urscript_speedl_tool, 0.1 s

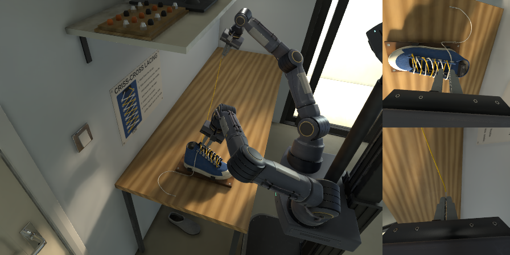R 186 581 1306, -28 92 28, -87 -36 32, 2. L 72 836 855, -33 94 13, -87 -35 36, 13. Base. Camera 1047, 0 65 76, 100 0 0

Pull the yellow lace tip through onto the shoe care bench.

speedl(in_tool([0.135, -0.012, -0.010, 0.17, 0.09, 0.44]), a=5) # right
rq_move(248) # right
speedl(in_tool([0.061, -0.021, -0.024, 0.18, -0.12, 0.51]), a=5) # left
rq_move(226) # left
set_base([0.000, 0.000, 0.00])
